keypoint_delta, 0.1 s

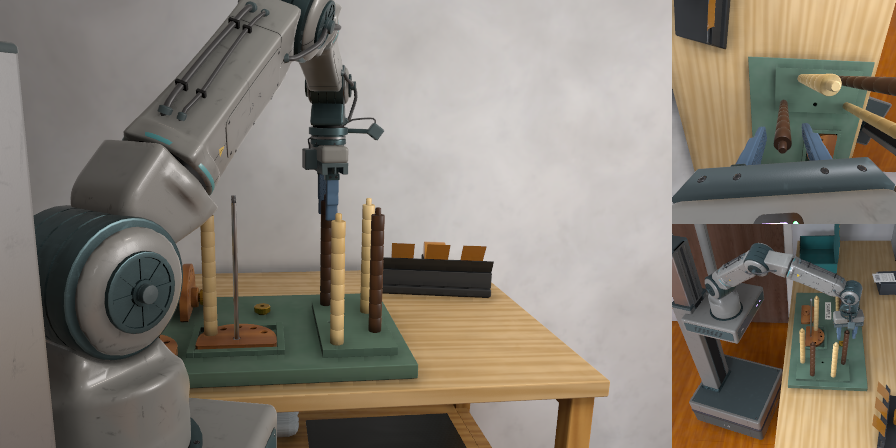R -13 208 1072, 0 100 1, 24 0 -97, 50. Base. Camera 431, 0 21 98, 100 -1 0

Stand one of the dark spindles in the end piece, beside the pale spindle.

R500500500509500462489500540 B500500500
